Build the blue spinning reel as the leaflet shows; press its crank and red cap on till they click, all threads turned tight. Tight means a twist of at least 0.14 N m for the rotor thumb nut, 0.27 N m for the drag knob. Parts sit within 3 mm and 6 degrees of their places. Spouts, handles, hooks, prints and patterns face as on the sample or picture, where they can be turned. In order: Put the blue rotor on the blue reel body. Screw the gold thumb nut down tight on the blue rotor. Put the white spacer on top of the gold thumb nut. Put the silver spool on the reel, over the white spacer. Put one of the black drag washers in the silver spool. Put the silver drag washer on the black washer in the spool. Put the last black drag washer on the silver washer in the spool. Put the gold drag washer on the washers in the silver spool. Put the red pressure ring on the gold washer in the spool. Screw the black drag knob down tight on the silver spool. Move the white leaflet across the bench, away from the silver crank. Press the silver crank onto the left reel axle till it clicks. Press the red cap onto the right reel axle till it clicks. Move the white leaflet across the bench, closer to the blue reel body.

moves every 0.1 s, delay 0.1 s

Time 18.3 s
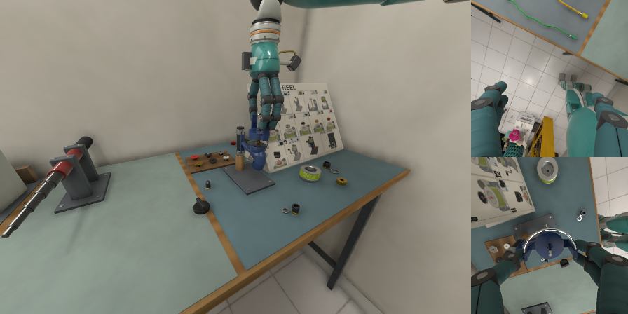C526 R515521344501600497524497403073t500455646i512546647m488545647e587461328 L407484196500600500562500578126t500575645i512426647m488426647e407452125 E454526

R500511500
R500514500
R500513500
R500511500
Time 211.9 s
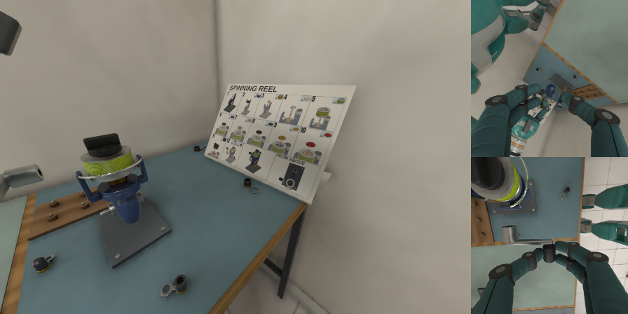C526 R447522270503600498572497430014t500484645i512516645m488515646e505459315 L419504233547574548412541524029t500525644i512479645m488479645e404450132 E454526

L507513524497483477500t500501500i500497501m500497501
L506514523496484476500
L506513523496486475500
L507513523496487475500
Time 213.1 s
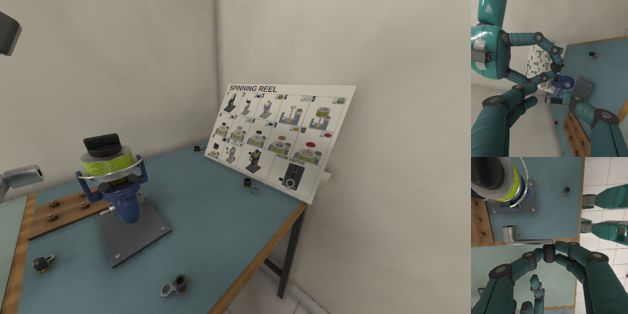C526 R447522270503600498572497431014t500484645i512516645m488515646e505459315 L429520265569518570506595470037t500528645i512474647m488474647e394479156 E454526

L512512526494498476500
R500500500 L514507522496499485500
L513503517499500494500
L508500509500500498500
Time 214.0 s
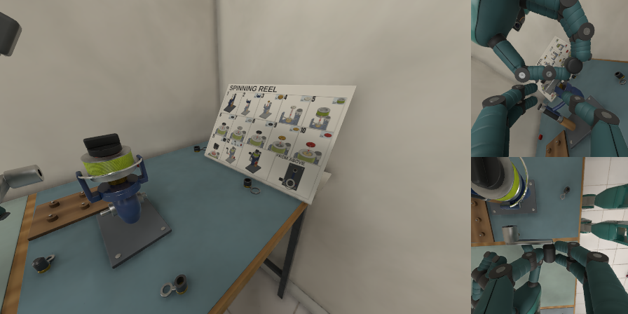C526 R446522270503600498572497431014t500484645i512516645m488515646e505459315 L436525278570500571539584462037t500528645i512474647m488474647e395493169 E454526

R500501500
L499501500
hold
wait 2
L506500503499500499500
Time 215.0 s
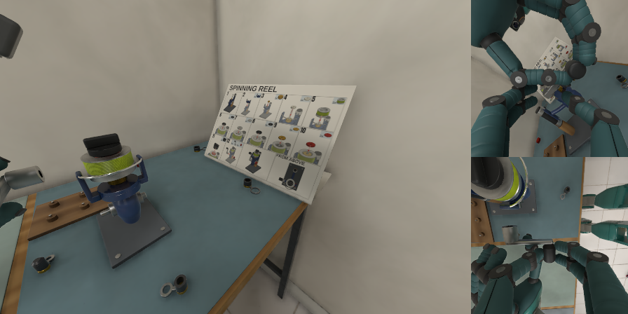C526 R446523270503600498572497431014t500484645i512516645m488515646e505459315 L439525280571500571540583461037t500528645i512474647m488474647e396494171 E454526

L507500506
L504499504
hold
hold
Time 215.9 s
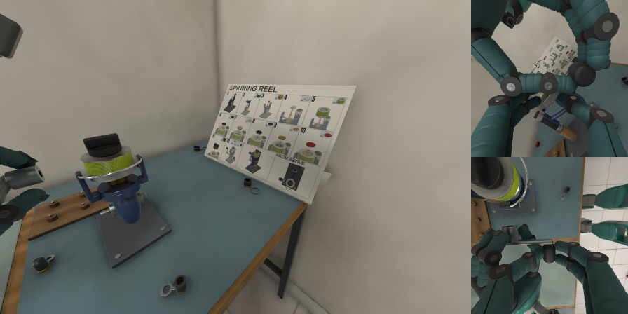C526 R446523270503600498572497431014t500484645i512516645m488515646e505459315 L442525283571500571540583460020t500519645i512482647m488482647e396495173 E454526

Lt500491497i500508497m500508497
Lt500480491i500516493m500516493
Lt500479490i500518493m500518493
Lt500480490
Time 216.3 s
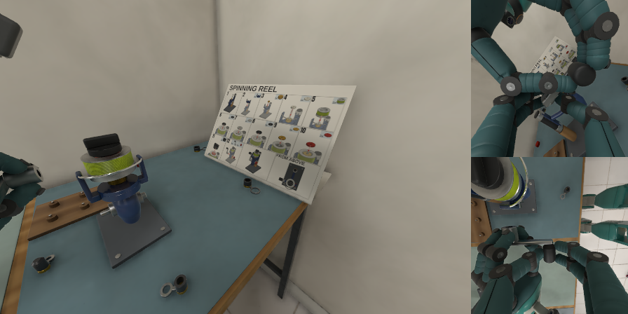C526 R446523270503600498572497431014t500484645i512515645m488515646e505459315 L442525283571500571539583460009t500513644i512488645m488487645e396495173 E454526

L500500500t500477488i500516493m500518492
Ri500490496 Lt500474486i500518492m500520491
Lt500472483i500521490m500523489
Lt500471482i500522489m500524488
hold
Rt500507497i500495498m500495498
Rt500501500i500499500m500499500
Rt500498500i500501500m500501500
Rt500497500i500503500m500503500
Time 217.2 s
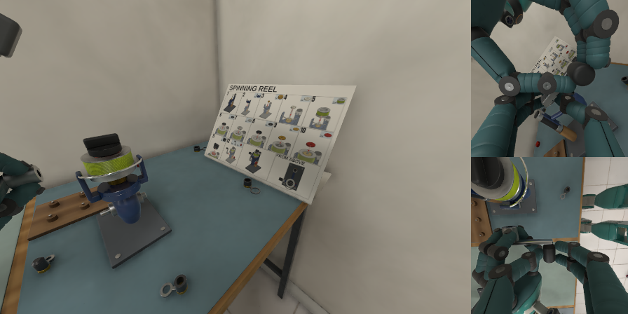C526 R446523270503600498572497431016t500482645i512516646m488516646e505459315 L442525283571500571539583461007t500512644i512489645m488488645e396495173 E454526

Rt500497500i500504500m500504500
Rt500493500i500507500m500508500
Rt500492500i500506501 Lt500476487i500518492m500520491
Rt500492500m500505500 Lt500481490i500515494m500517493
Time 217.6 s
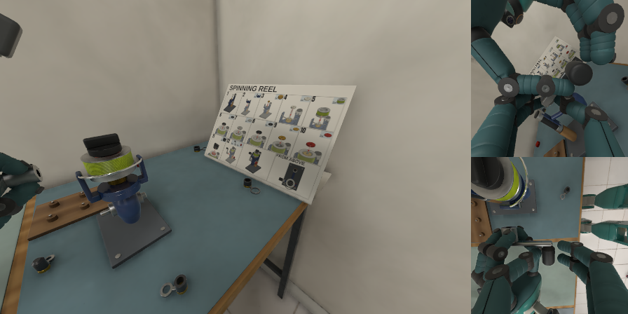C526 R447523270503600498572497431027t500477645i512521646m488521646e505459315 L442525283571500571540583461007t500512644i512489645m488488645e396495173 E454526

Rt500494500 Lt500479489i500517493m500519492
R499500501i500501500 Lt500476487i500520491m500521490
Ri500501500 Lt500473484i500522489m500524488
Lt500472483i500523488m500525487
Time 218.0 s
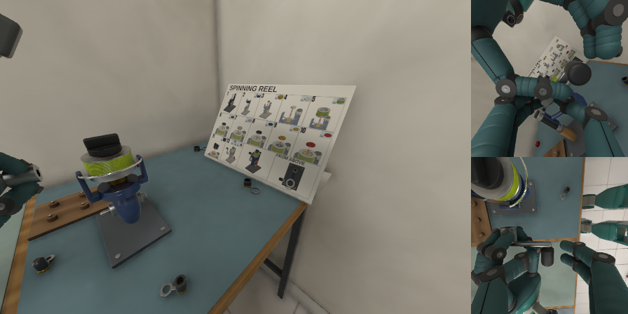C526 R447523270503600498572497431035t500472645i512524646m488525646e505459315 L441525283571500571540583460007t500512644i512488646m488488646e396495173 E454526

R499494500
R500484500t500499500
R501473501
R503464502t500502500 L500500500500500500500t500474485i500521490m500523488
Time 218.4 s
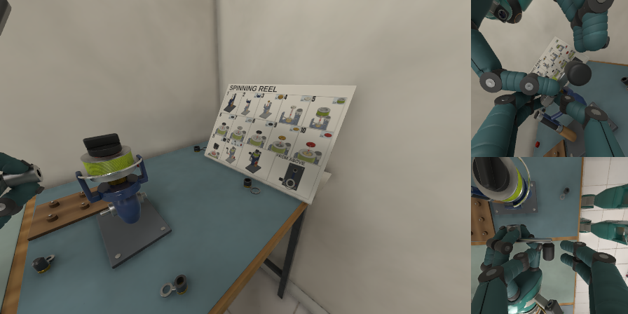C526 R446518270502600498572497431037t500471645i512525646m488525646e505458315 L442525283571500571540583460007t500512644i512489645m488488646e396495173 E454526

R510461506500502500500e512476504 Lt500480489i500517492m500519491
R522466513500504500500t500502500 Lt500481490i500516493m500518492
R533475519500505500500 L500502500497500497500
R540483524500506500500 L499506501493500493500
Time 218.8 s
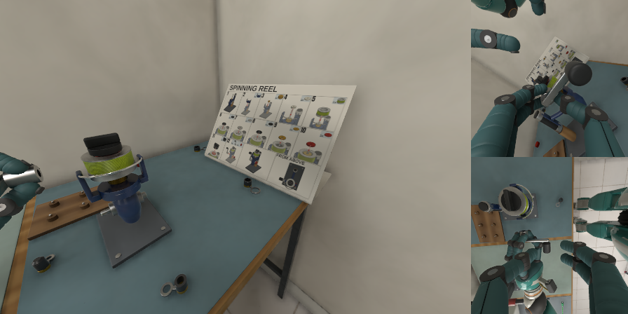C526 R453502274502600498569497428035t500473645i512525646m488525646e511448318 L442525283571500571540582460007t500513644i512489645m488488646e396495174 E454526

R543489526500507500500 L499511501487500486500
R543491527501507500500e549493518 L499516501480500480500
R543491527501507500500e551492514 L499518500476500476500
R544491526500507499500e552494511 L498519500475500475500
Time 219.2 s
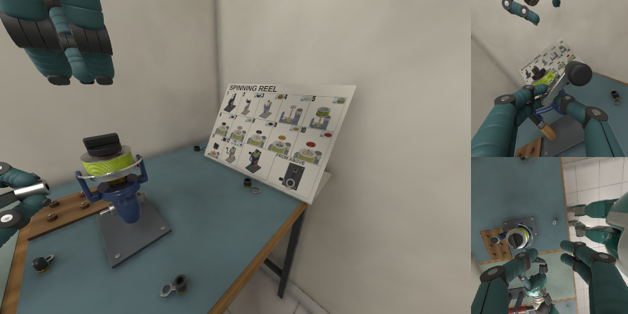C526 R472497285500600499561499421034t500473645i512525646m488525646e531445327 L441531283571500571557559443007t500513644i512489645m488488646e396495176 E454526

R544492526500506499500 L498521501475500474500
R543491527501506500500 L498520501474500474500
R543490527501507500500 L499519501474500474500
R544490526500507500500 L499520501474499474500
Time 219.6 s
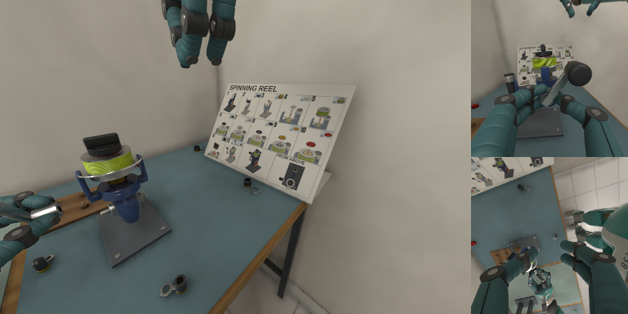C526 R492493297500600499553499415034t500473645i512525646m488525646e555444330 L440539283570500571571506430007t500513644i512489645m488488646e397496180 E454526

R543491526500507500500 L499520501475500475500
R543491527501507499500 L499519501477500476500
R542491526501507499500 L502515503481500481500
R541491525500506500500 L506509506488500489500
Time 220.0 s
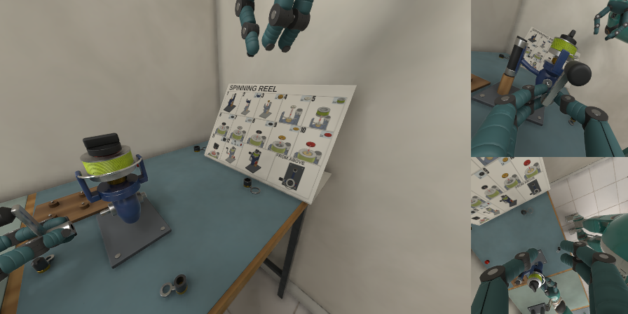C526 R511489309500600500543500410034t500473645i512525646m488525646e580443326 L440548284570500572564456437007t500512644i512489645m488488646e399498186 E454526

R536492521500505500500 L506503507494500495500e503499510
R527495516500504500500 L503502504e502499506
R516497510501503500500 L501501502e501500502
R505499504 Le500501500
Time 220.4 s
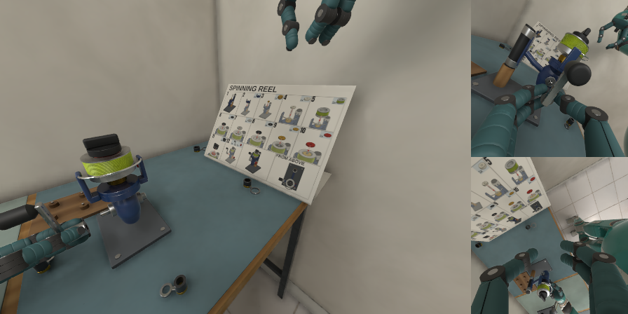C526 R525486317499600500536500407034t500473645i512525646m488525646e598443317 L442550286570500571560446441007t500512644i512489645m488488646e400499190 E454526

hold
hold
hold
E502500
R500500500 E519500
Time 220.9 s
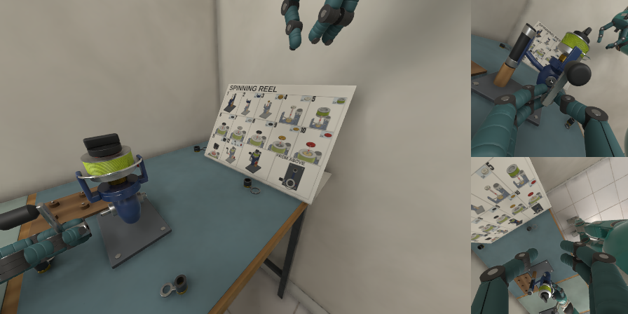C526 R526486318499600501536501407034t500473645i512525646m488525646e599443316 L442550286570500571560446441007t500512644i512489645m488488646e400499190 E454526

E548500
E579500
E598500
E598500
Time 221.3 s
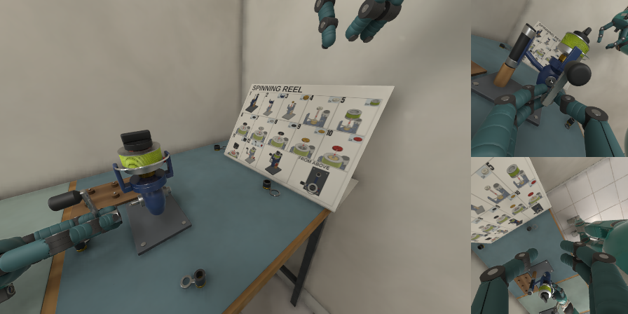C526 R541486312499600501520501402034t500473645i512525646m488525646e613443298 L453550295581501559550446432007t500512644i512489645m488488646e396499207 E464526

E577500
hold
Lt500481491m500519491
hold
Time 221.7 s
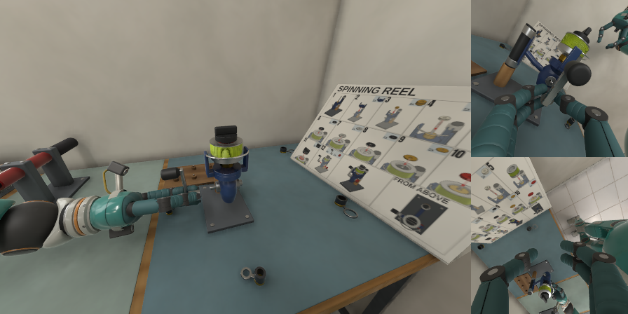C526 R569486292500600501484501401034t500473645i512525646m488525646e631443254 L480550307596500527523446419007t500512644i512489645m488488646e396499244 E484526

hold
hold
hold
hold
L503496501501499501500
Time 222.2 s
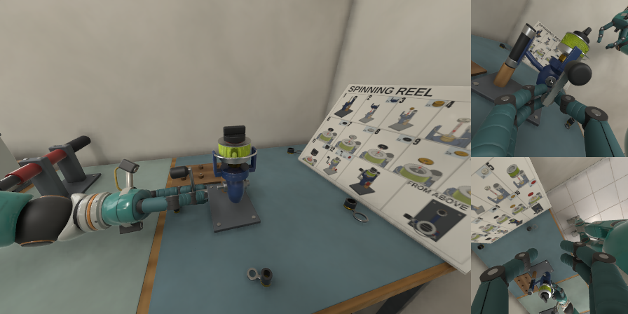C526 R570486291500600501482501402034t500473645i512525646m488525646e632443251 L482550308597501524521446418007t500513644i512489645m488488646e396499247 E486526

L506492502502499503500
L507492502503499503500
L507495502
L504498501501500501500
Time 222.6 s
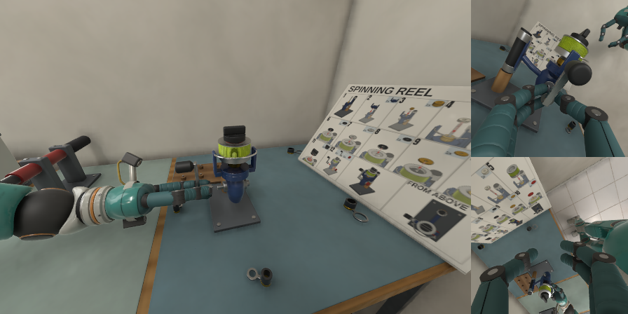C526 R570486291500600501482501402034t500473645i512525646m488525646e632443251 L484547308597503526524449417007t500513644i512489645m488488646e395497247 E486526

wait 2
L500500500
hold
L502500501
L504500502
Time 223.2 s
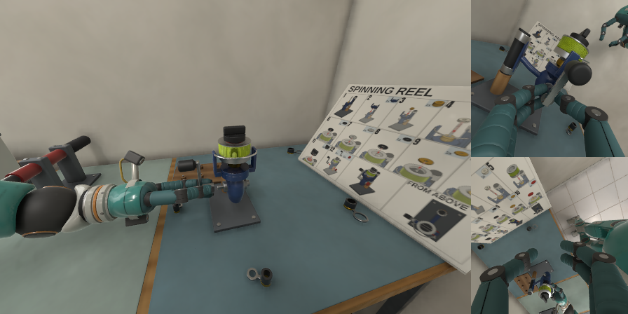C526 R570486291500600501482501402034t500473645i512525646m488525646e632443251 L485547309597503526524450417007t500513644i512489645m488488646e396496247 E486526

L506500502
L506500502
L505500502
L505500501
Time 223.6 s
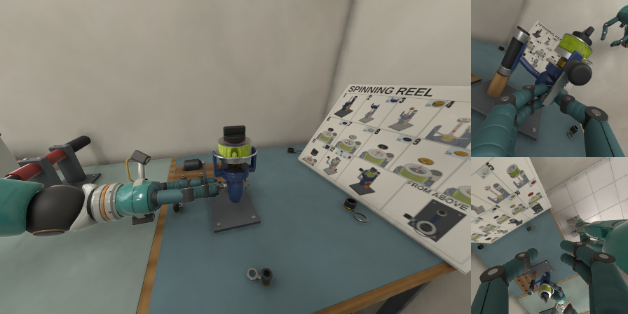C526 R570486291500600501482501402034t500473645i512525646m488525646e632443251 L488547309597503526524450417007t500513644i512489645m488488646e397497248 E486526

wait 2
L500500500
hold
L501500500
L504500501
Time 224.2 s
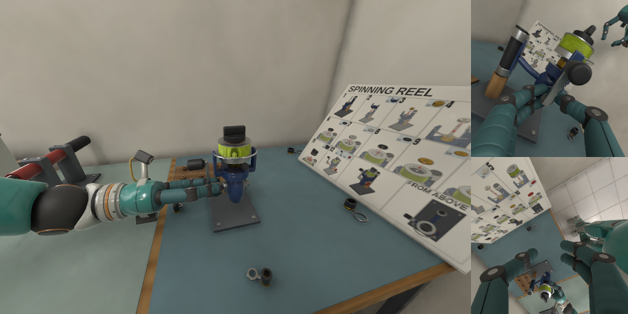C526 R570486291500600501482501402034t500473645i512525646m488525646e632443251 L489547310597503526524450417007t500513644i512489645m488488646e398497248 E486526

L507500502
L509500503
R501500500499500500500 L512499503t500478489i500518492m500520490
L515499504t500475486i500520491m500522489
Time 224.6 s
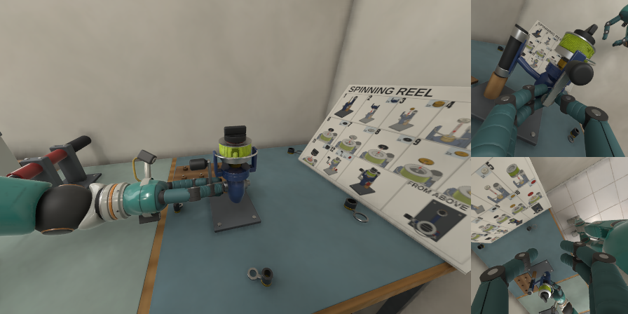C526 R570485291500600501482501402034t500473645i512525646m488525646e632443251 L490547310597503526524450417007t500513644i512489645m488489645e399498249 E486526

L518499504t500471482i500522489m500523489
L517499504
hold
hold
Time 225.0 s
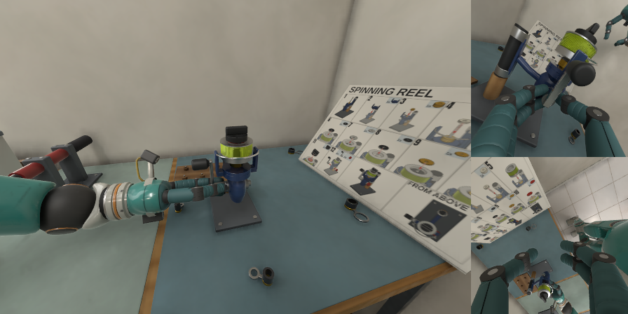C526 R570485290500600500482500402034t500473645i512525646m488525646e633443251 L491547311596504527525450417007t500514643i512490644m488490644e400498250 E486526

L511499503
L506499501
L502499500
L498499499
hold
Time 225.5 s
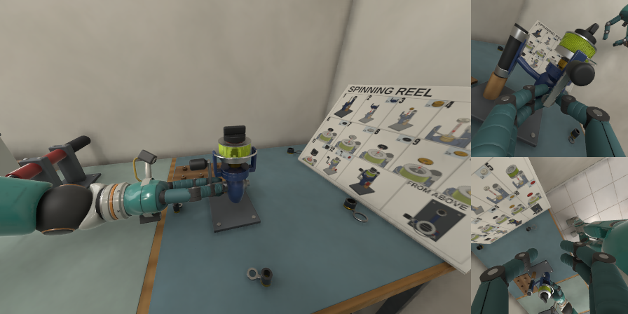C526 R570485290500600500482500402034t500473645i512525646m488525646e632443251 L490547310596504526524450417007t500513643i512490644m488489645e398498249 E486526

R500500500 L499499500t500473485i500520490m500521489
Lt500478490i500516493m500517493
Lm500518492
Lt500482492i500513495m500514494
Lt500494497i500505498m500505498
L500499500t500501500i500500499m500500499
Lt500502499i500498499m500499499
Lt500503499i500498499m500498499
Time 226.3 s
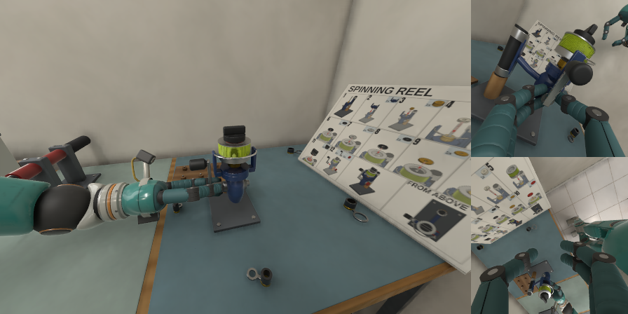C526 R570485291500600500482500402034t500473645i512525646m488525646e632443251 L489547310597504526524450417010t500514644i512488646m488487646e398498249 E486526

L500500500t500504499i500497500m500497500
Lt500510501i500488501m500488501
Lm500486501
Li500491501m500490501
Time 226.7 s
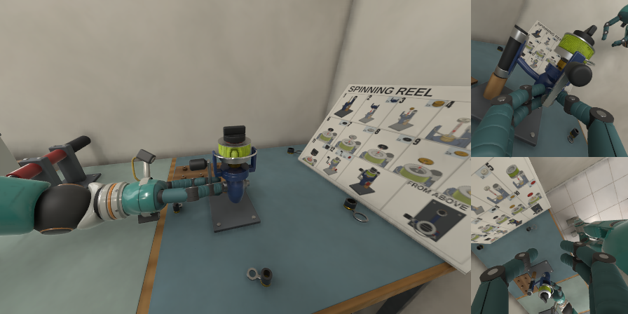C526 R570486291500600500482500402034t500473645i512525646m488525646e632443251 L490547310597503526524450417020t500520644i512483645m488483646e398498249 E486526

L500501500t500503501m500497501
hold
Lm500501500
Lt500501500
hold
L499500500
L493500498
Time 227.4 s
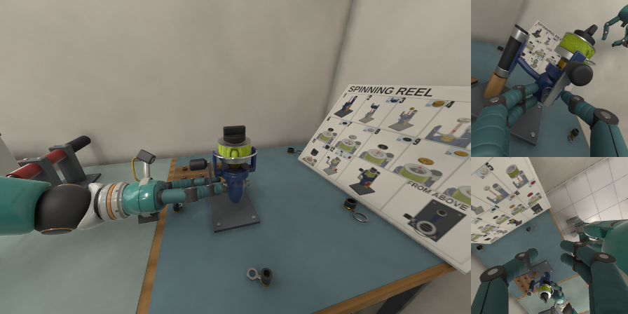C526 R570486291500600500482500402034t500473645i512525646m488525646e632443251 L490547310597503526524450417035t500527645i512475646m488474647e398498249 E486526

L487500496
L481500495
L479500495
L482500495
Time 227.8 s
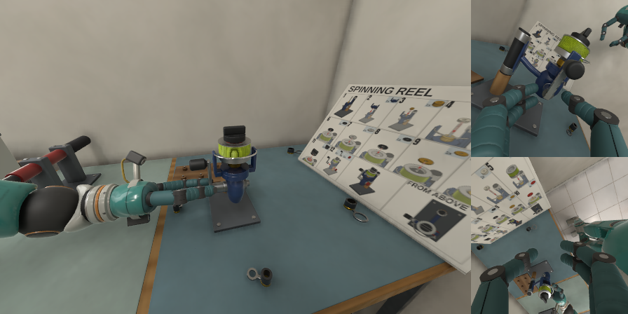C526 R570486291500600500482500402034t500473645i512525646m488525646e632443251 L484547309597503526524450417036t500527645i512475646m488474647e395497247 E486526

L486499496
L492500498
L497500500
hold
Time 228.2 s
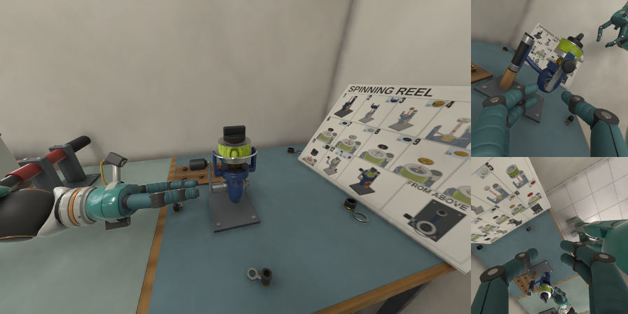C526 R570486291500600500482500402034t500473645i512525646m488525646e632443251 L478547307597503526524450417036t500527645i512475646m488474647e392495244 E486526

hold
hold
R499506506500507500500t500499500i500502500m500502500 L490499497501500501500
R498514513500516500500 L481496493503501503500
R497521520500525500500 L477489487509501510500
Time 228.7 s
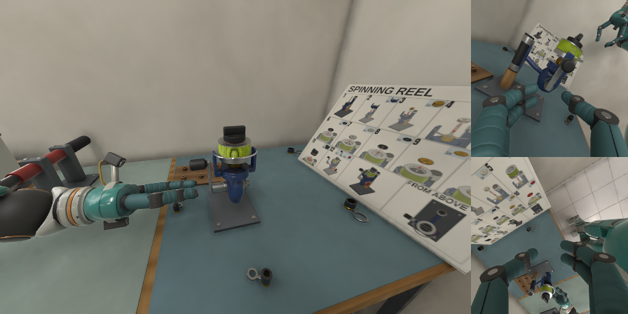C526 R570487292500600500477500403035t500473645i512525646m488525646e632443251 L476547306597504526524451416036t500527645i512475646m488474647e391495244 E486526

R497526526500531501500 L477482483514502516500
R497529528500535501500e493505517 L477479481517503519500
R497531529500537500500 L478479481518505520500
R496531530500537501500 L478479481517506520500
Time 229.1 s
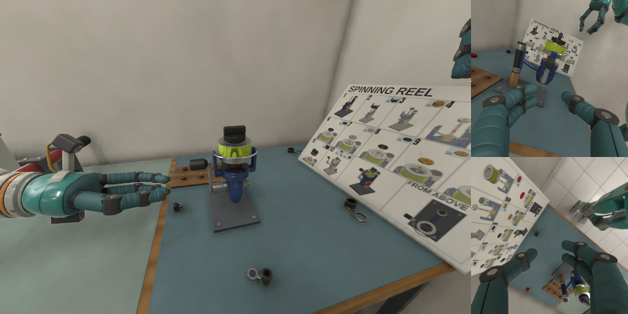C526 R569498302499600500437499422037t500472645i512527646m488527646e629445258 L466540300595519526530473408036t500527645i512475646m488474647e381481236 E486526

R496531530500537501500 L478478482517507520500
R496531529500537501500 L478478481517509520500
R496531530500537501500 L478478481516510520500
R496531530500537501500 L478479481515511519500
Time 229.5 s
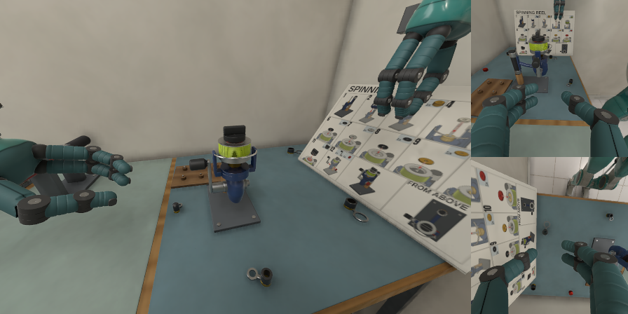C526 R567512315499600500405499468037t500472645i512527646m488527646e625450267 L456531291588541524523508403036t500527645i512475646m488474647e375462226 E486526

R496531530500537501500e487511519 L479479481514512519500e500460477
R497531529500537500500e486511518 L479479481514513520500
R496529529501536500500e485513518 L478479481513514519500
R497529528501535501500 L478478481512515519500
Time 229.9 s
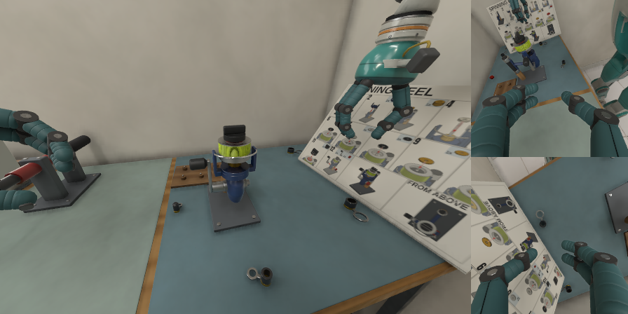C526 R566526328498600500403498524037t500472645i512527646m488527646e619456276 L446522282577561521500533406036t500527645i512475646m488474647e374444215 E486526

R497529526500533501500 L479480481511517519500
R497522521501526500500 L479479481511518519500e499490472
R498514514501518500500 L478479481510518518500e497498471
R499507507501510500500 L478479481508518518500e496502474
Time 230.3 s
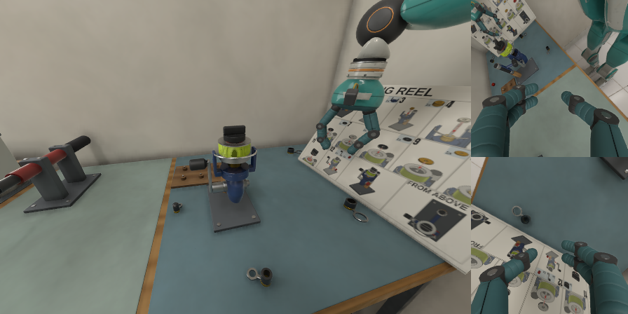C526 R564538340498600501425498566037t500472645i512527646m488527646e612463283 L436513274562577517466545417036t500527645i512475646m488474647e374436201 E486526

L479479481507519518500
R500501500500500500500 L478480482507520518500
L479479482506520517500
R500499500 L479480481504521517500
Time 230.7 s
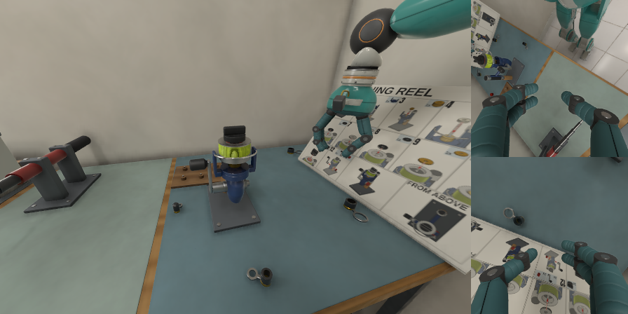C526 R564540342498600502432497573037t500472645i512527646m488527646e611464284 L426504266543589512433541438036t500527645i512475646m488474647e373437190 E486526

L479480481503522517500
L479480481502522516500
L479480482500522516500
L480481482499521515500
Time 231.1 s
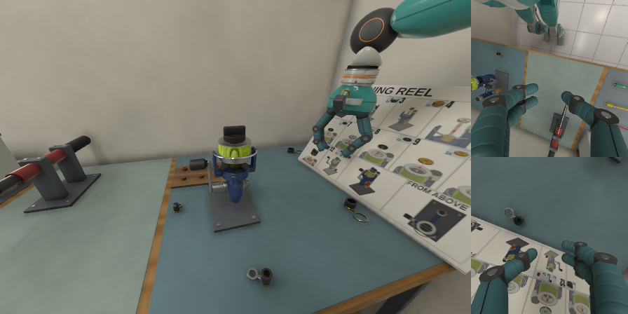C526 R564540342498600502431497573037t500472645i512527646m488527646e611464284 L416495257522597507409523466036t500527645i512475646m488474647e373438184 E486526

L482482484499519513500
L486486487498516511500
L490490490498512508500
L494495495499506504500
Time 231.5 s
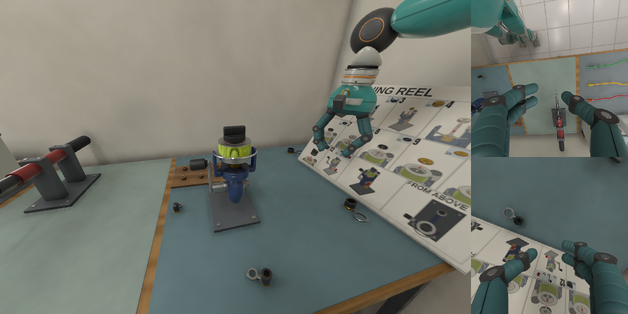C526 R564540342498600502431497573037t500472645i512527646m488527646e611464284 L407487250504600502400504494036t500527645i512475646m488474647e373438182 E486526

hold
hold
hold
B502500504
B506500515
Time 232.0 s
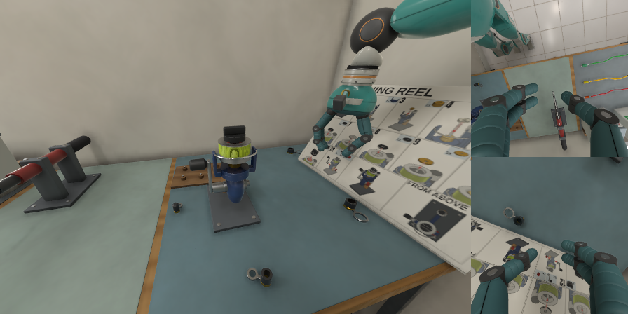C526 R564540342498600502431497573037t500472645i512527646m488527646e611464284 L406486248500600501400500500036t500527645i512475646m488474647e373438181 E486526

B513500530
B519501544
B524501556
B527501565
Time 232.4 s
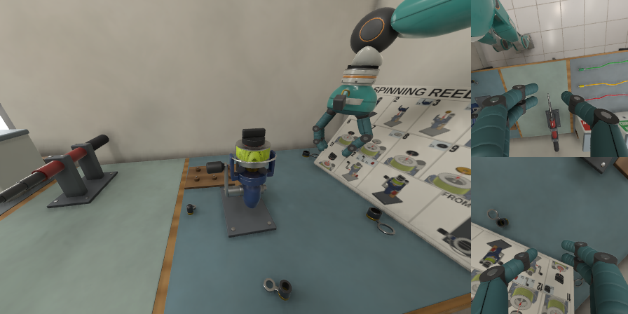C526 R564540342498600502431497573037t500472645i512527646m488527646e611464284 L406486248500600501400500500036t500527645i512475646m488474647e373438182 E486526

B529502569
B529502569
B528501565
B525501558
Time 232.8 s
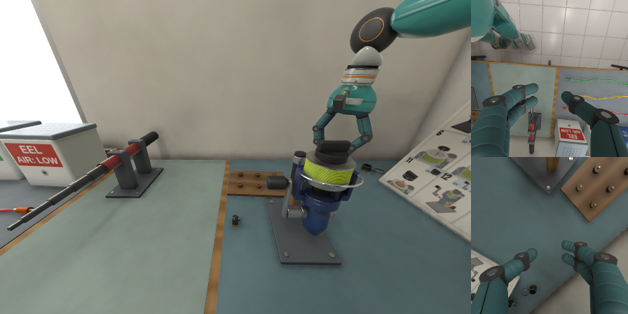C526 R564540342498600502431497573037t500472645i512527646m488527646e611464284 L406486248500600501400500500036t500527645i512475646m488474647e373438181 E486526

B520501548
B514501534
B508500519
hold
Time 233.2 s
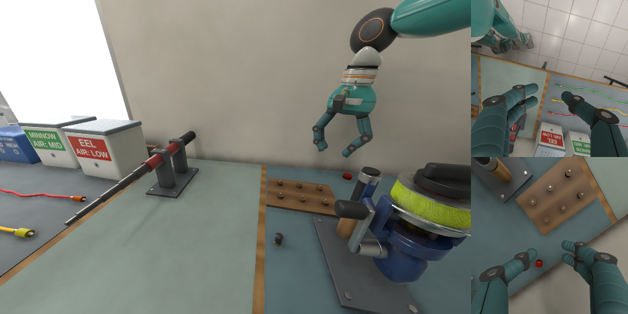C526 R564540341499600502431498573037t500472645i512527646m488527646e611464284 L406486248500600501400500500036t500527645i512475646m488474647e373438181 E486526

hold
hold
hold
hold
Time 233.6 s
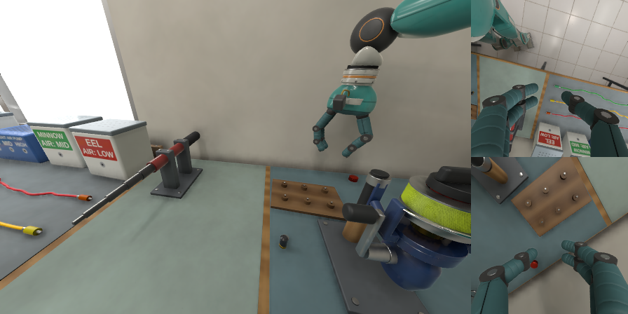C526 R564540342498600502431497573037t500472645i512527646m488527646e611464284 L406486248500600501400500500036t500527645i512475646m488474647e373438181 E486526

hold
hold
hold
R507502502
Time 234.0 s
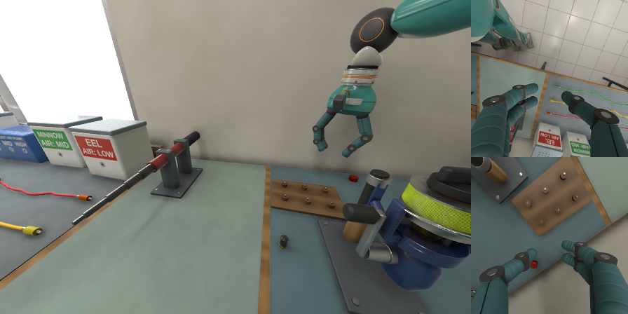C526 R564540341498600502431497573037t500472645i512527646m488527646e611464284 L406486248500600501400500500036t500527645i512475646m488474647e373438181 E486526

R516507505
R526514509
R533519511
R537522512
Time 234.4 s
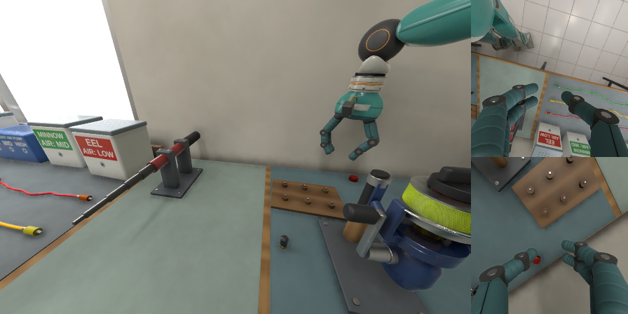C526 R573544344498600502431497573037t500472645i512527646m488527646e613465283 L406486248500600501400500500036t500527645i512475646m488474647e373438181 E486526

R537522512
R536522511
R532522510501501500500
R520520506
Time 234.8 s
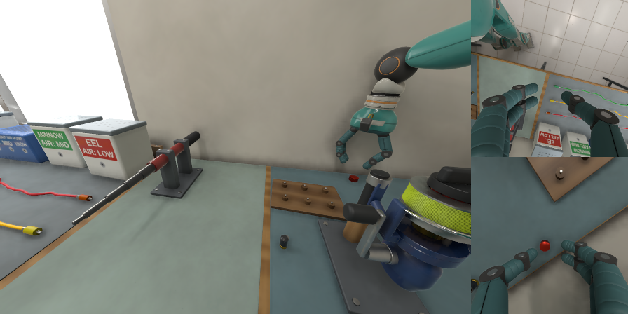C526 R589554349498600502431497573037t500472645i512527646m488527646e615471282 L406486248500600501400500500036t500527645i512475646m488474647e373438181 E486526

R507516502500500500500
R501510501
hold
R500501500
